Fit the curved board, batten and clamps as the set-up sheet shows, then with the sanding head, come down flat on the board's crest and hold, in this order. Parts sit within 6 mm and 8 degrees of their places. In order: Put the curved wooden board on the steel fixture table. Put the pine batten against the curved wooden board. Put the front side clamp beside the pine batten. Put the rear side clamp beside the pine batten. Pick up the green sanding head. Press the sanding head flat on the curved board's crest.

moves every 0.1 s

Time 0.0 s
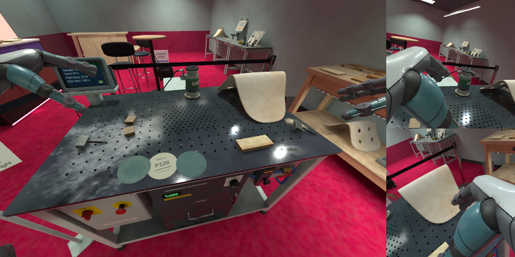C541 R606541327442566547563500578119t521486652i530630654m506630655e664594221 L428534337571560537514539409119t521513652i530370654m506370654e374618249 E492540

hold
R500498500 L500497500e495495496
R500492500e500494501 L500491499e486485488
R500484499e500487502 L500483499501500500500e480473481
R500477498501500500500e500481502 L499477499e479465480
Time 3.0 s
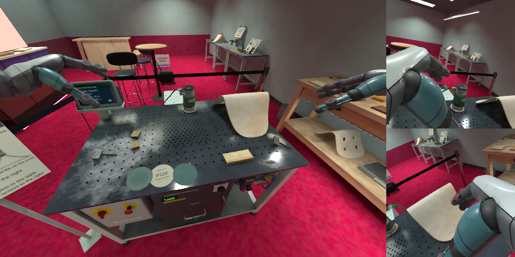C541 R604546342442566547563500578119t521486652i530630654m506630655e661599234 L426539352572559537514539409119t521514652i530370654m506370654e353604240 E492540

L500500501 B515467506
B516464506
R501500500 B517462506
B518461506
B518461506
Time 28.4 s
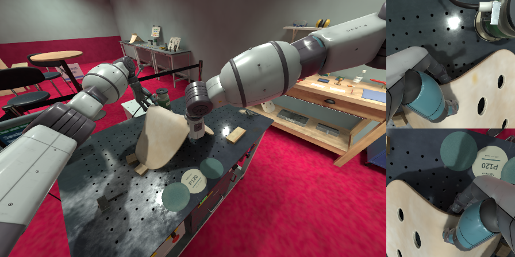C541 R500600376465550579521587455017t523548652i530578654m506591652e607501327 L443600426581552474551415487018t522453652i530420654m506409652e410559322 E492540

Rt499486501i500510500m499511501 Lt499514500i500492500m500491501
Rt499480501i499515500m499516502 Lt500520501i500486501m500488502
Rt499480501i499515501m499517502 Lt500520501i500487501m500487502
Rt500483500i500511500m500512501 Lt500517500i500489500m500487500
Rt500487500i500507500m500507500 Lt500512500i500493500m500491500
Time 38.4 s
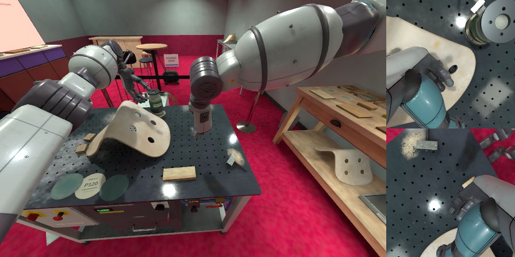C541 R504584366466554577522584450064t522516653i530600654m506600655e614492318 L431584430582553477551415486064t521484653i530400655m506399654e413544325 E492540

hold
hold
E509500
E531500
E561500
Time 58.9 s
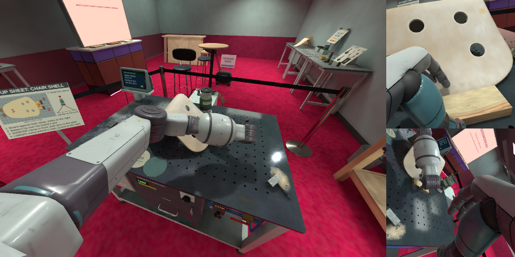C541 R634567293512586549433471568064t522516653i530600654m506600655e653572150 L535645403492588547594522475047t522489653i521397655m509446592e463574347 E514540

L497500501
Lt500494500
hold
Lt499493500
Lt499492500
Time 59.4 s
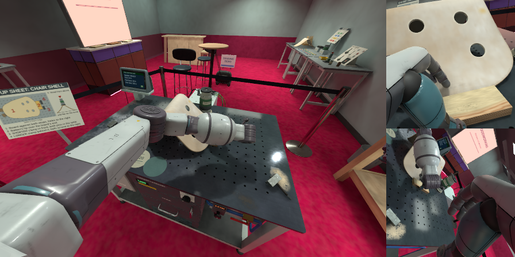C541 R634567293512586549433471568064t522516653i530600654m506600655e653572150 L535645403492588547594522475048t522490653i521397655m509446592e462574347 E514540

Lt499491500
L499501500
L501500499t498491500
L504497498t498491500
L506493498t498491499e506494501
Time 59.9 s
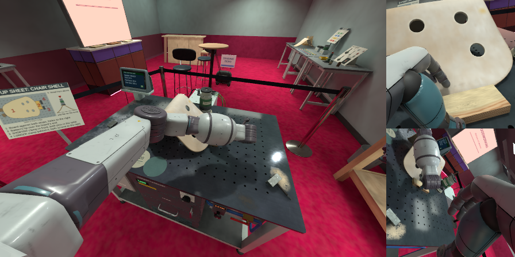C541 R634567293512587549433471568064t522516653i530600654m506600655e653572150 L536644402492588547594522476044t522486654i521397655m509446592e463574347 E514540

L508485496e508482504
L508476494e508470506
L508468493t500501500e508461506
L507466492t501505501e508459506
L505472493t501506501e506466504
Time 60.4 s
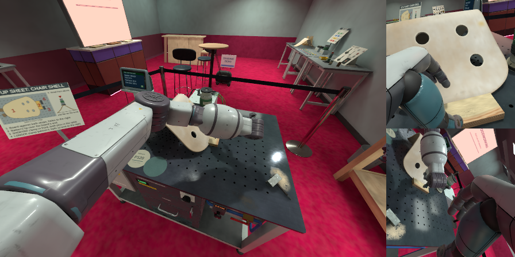C541 R634567293513586549433471568064t522516653i530600654m506600655e653572150 L540632400492588547594522476039t521481653i521397655m509446592e467559349 E514540

L503481495t501505500e504477502
L502490499e502487501
L501497499
hold
hold
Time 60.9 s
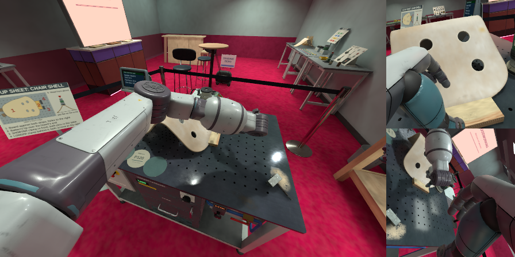C541 R634567293512587549433471568064t522516653i530600654m506600655e653572150 L541627398492588547594522476044t521486653i521397655m509446592e468553350 E514540

hold
L495495505499502501500t500503500i500498500
L489488511498504502500t500507500i500494500
L479478519497506503500t500510500i500491500
L471472524496508504500t500511500i500489500e469471504
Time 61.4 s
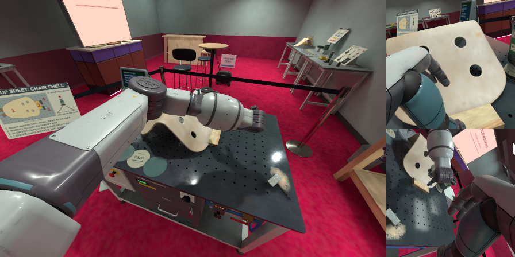C541 R634567293512586549433471568064t522516653i530600654m506600655e653572150 L537623402492589545593524470053t521492653i521392655m509446592e463549351 E514540

L466465529495510505500t500511500i500489500e464464504
L465463530495511506500t500509500i500491500e462464502
L463464529494511506500t500506500e460468500
L463461530495511506500e460467497
L463460529495511506500e461468495
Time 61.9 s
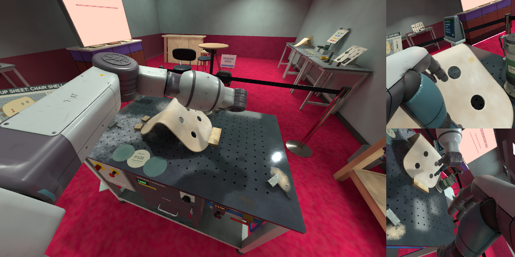C541 R634567293512586549433471568064t522516653i530600654m506600655e653572150 L519605416491592539583529452072t521505653i521379655m509446592e444532351 E514540

L463463528494511506500e463472494
L462462528494511506500e462473492
L462461527495511505500e462473490
L461463527495511505500e463476489
L459467526495511505500e464482489
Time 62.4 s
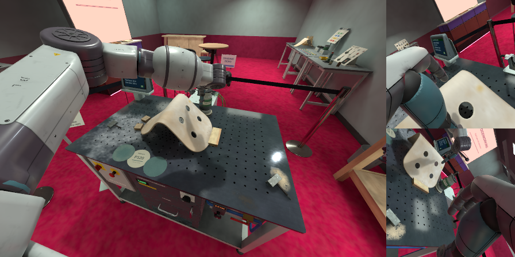C541 R634567293512586549433471568064t522516653i530600654m506600655e653572150 L501586430488594531568531434072t521505653i521379655m509446592e426518347 E514540

L455473526495511506500e464485488
L452479526495511506500e461489486
L449485525495511505500e461494486
L447490524495511505500e461496485
L445498521495511505500e462500485
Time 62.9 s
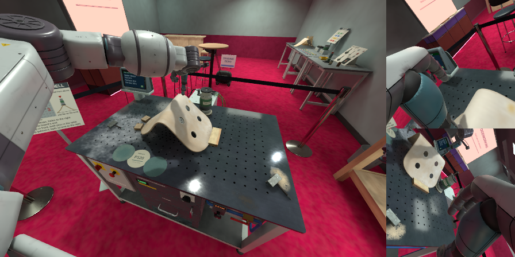C541 R634567293512586549433471568064t522516653i530600654m506600655e653572150 L476576442484596525551530419072t521505653i521379655m509446592e407513341 E514540

L446507517496511506500e462506485
L446515514496511505500e463509485
L446520512495511505500e464511484
L445522509495511505500e465511483
L446524505495511505500e466511482
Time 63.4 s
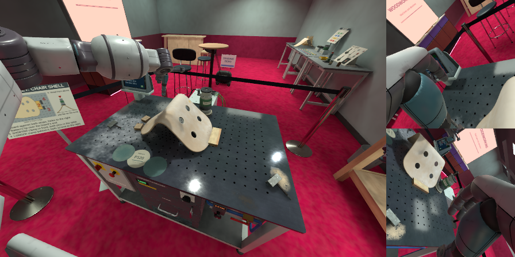C541 R634567293512586549433471568064t522516653i530600654m506600655e653572150 L449583449479596520531526409072t521505653i521379655m509446592e389517333 E514540

L446527501495511506500e466513481
L447527499495511506500e467513480
L447527498495511505500e468513479
L447526496495511505500e470510478
L447527493495511505500
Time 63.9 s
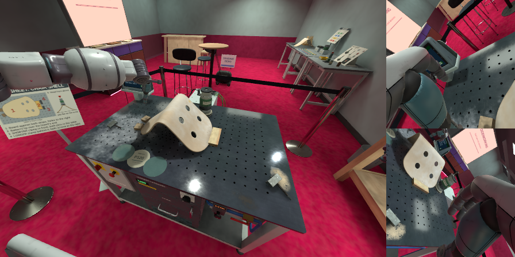C541 R634567293512586549433471568064t522516653i530600654m506600655e653572150 L422596448473595516510520403072t521505653i521379655m509446592e373522323 E514540

L448527491495511505500
L448527490495511505500
L449527489495511505500
L449527487495511505500e475518476
L449526486495511505500
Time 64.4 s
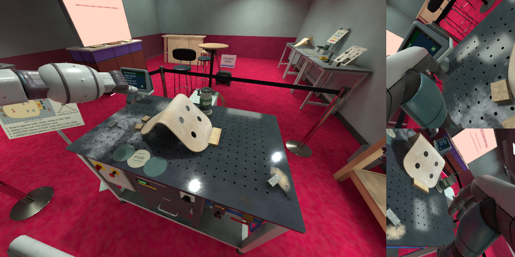C541 R634567293512586549433471568064t522516653i530600654m506600655e653572150 L396610443467593514489511401072t521505653i521379655m509446592e360530312 E514540

L448525485495511506500
L449526485495511506500
L451527485495510505500
L455527486495509504500
L463527491496507503500
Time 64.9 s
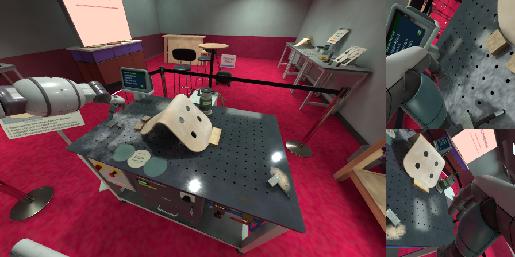C541 R634567293512586549433471568064t522516653i530600654m506600655e653572150 L371623435461591513471502404072t521505653i521379655m509446592e351536302 E514540

L472527496497505502500
L482523500
L491516501
L497508501
hold
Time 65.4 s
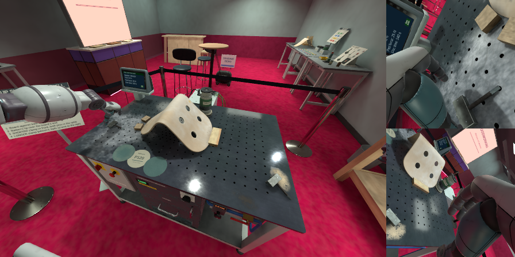C541 R634567293512587549433471568064t522516653i530600654m506600655e653572150 L362633434460591513467499406072t521505653i521379655m509446592e351539301 E514540

hold
hold
hold
L498505499t500496500i500503500
L496511498501499500500t500492500i500506500
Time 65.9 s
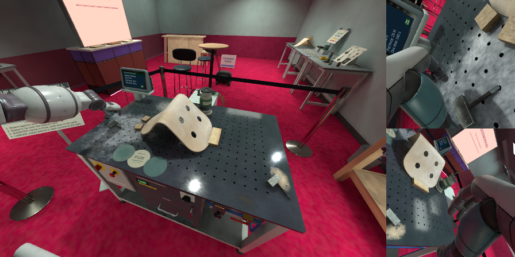C541 R634567293512586549433471568064t522516653i530600654m506600655e653572150 L362634434460591513467499406069t521503653i521381655m509446592e351539302 E514540

L493517497t500490500i500509500
L492519497501499499500t500489500i500510500
L492519499t500489500i500510500
L493517501t500489500i500510500
L495513503t500489500i500510500
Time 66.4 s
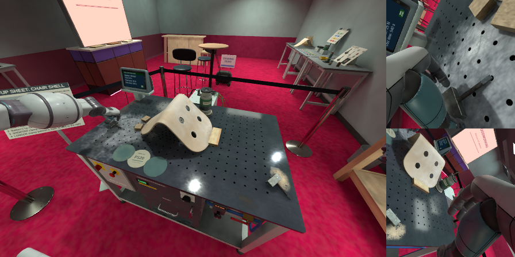C541 R634567293513586549433471568064t522516653i530600654m506600655e653572150 L358643433461591513468500405044t521486653i521397655m509446592e352542302 E514540

L496510502t500490500i500511500
Lt500499500i500502500
Lt501491499i502509499m500500498
Lt502481498i503518498m500501496
Lt502476497i503523497
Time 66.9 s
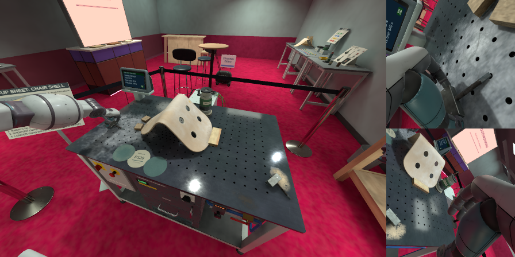C541 R634567293512586549433471568064t522516653i530600654m506600655e653572150 L357644434461591513468500405038t521482653i522402655m509447590e352543303 E514540

Lm500500496
Lt502474496i503526496m500500496
Lm500500496
Lm500500496
hold
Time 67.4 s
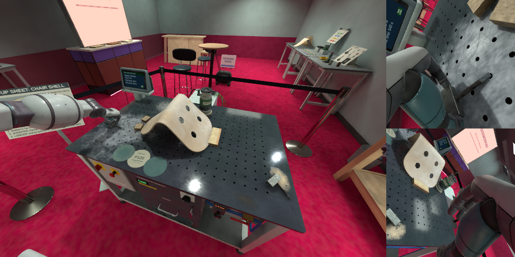C541 R634567293512586549433471568064t522516653i530600654m506600655e653572150 L357644434461591513468500405037t521482653i521402655m509446584e352543303 E514540

Lm500500496
hold
hold
L500496500m500498498
L500490500
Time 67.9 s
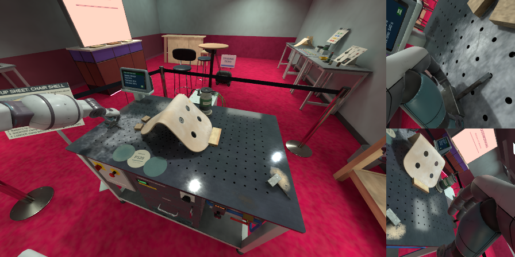C541 R634567293512587549433471568064t522516653i530600654m506600655e653572150 L357644433461591513468500405038t522482653i522402655m509445579e352543303 E514540

L501479500
L506469499
L516464496
L525465493
L537466491500500499500
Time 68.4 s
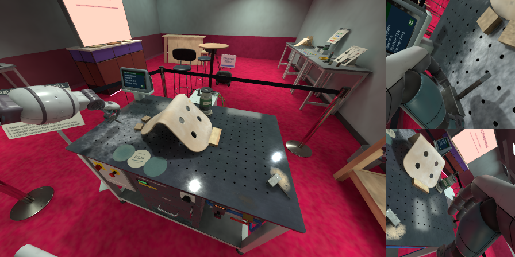C541 R634567293512586549433471568064t522516653i530600654m506600655e653572150 L365629432461591514468500405038t522482653i522402655m509445579e349540299 E514540

L544468490499499498500e497491495
L548469489499499498500e500489500
L549470489499500498500
L550469488
L550469487499500498500
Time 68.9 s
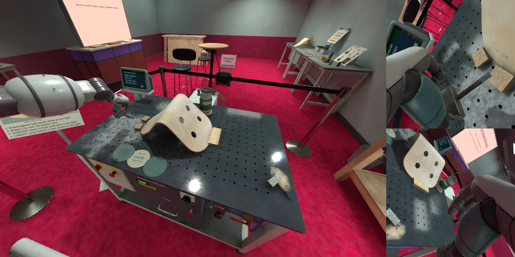C541 R634567293512587549433471568064t522516653i530600654m506600655e653572150 L389614426464592513468501405038t522482653i522402655m509445579e348536297 E514540

L549469488499500498500
L549470488499500498500e507488509
L549469489499500498500e508486510
L550468489499500498500e509486511
L549470488e512488515
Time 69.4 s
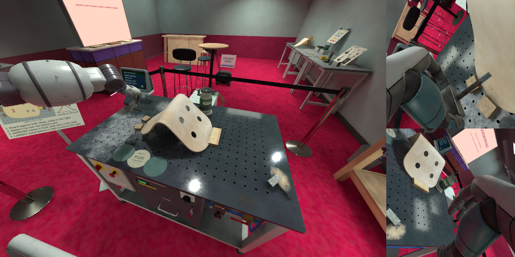C541 R634567293513587549433471568064t522516653i530600654m506600655e653572150 L413599420467594512468501405038t522482653i522402655m509445579e352531301 E514540

L549470488499500498500e513486515
L549470488499500498500e514487516
L550468488499500498500e516485517
L550473487499500498500e519483519
L551473488
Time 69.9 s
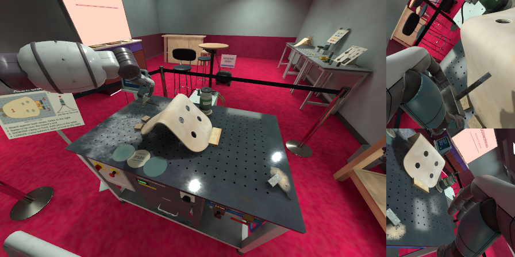C541 R634567293513586549433471568064t522516653i530600654m506600655e653572150 L438585414470595511468501405038t522482653i522402655m509445579e359524309 E514540

L552477488499500498500
L554480487
L554483487499500498500e526485522
L555487487e528483522
L555495486499500498500e531486523
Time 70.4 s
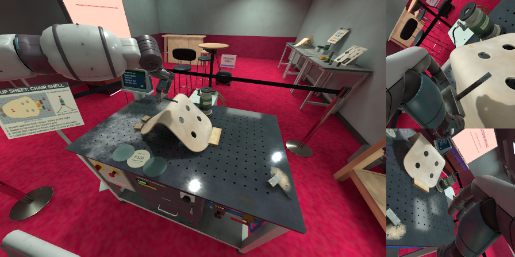C541 R634567293513587548433471568064t522516653i530600654m506600655e653572149 L465577408472596510468500405038t522482653i522402655m509445579e371516319 E514540

L555502487e531490523
L554509487499500498500e532494523
L553517487499500498500e534499524
L552519488500501498500e535501523
L551523488500501498500e535503522
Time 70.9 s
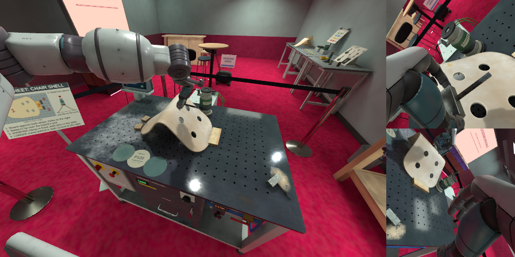C541 R634567293513587548433471568064t522516653i530600654m506600655e653572150 L491584402475596508468500405038t522482653i522402655m509445579e388514332 E514540

L548528488e535505521
L545532488500500498500e534510520
L543536489500500498500e534513519
L543537490500500497500e535516518
L543537489499501497500e537517517
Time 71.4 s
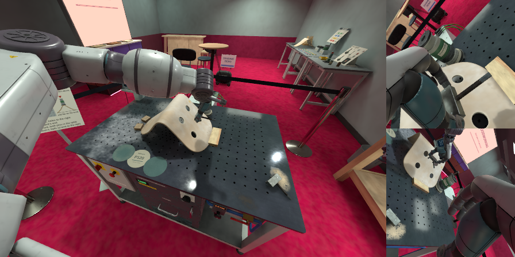C541 R634567293513587549433471568064t522516653i530600654m506600655e653572150 L514601397478597508468500405038t522482653i522402655m509445579e407520342 E514540

L543537489e537518516
L543537489500501498500e539520515
L543537489500500498500e541523514
L543536489500500498500e541523512
L542536489500500498500e541523510
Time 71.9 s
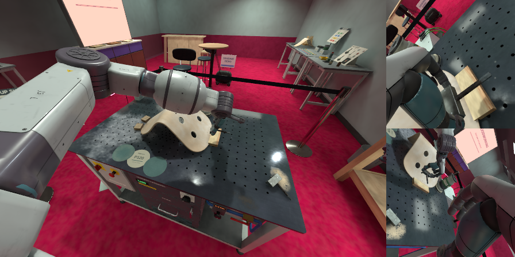C541 R634567293513587548433471568064t522516653i530600654m506600655e653572150 L536620391480598506468499405038t522482653i522402655m509445579e427530349 E514540

L539536490500500497500e538523507
L535535491e534524505
L525532494e526522503
L516529495500501499500e517520502
L506521498e507514501
